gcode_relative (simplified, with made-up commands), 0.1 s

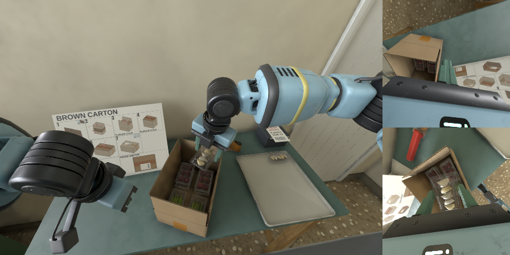R 433 -113 240, 14 6 -99, -66 -74 -14, 58. L 313 119 243, 21 -13 -97, 48 88 -2, 0. Base. Head -9 40. Camera 113 -12 620, 76 -11 -64, -15 -99 0

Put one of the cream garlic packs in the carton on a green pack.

T1 G91 G1 X-9.9 Y26.0 Z-0.5 A0.5 B-1.0 C4.6 S55.2
T2 G91 G1 X0.0 Y0.0 Z0.0 A0.0 B0.0 C0.0 S0.3
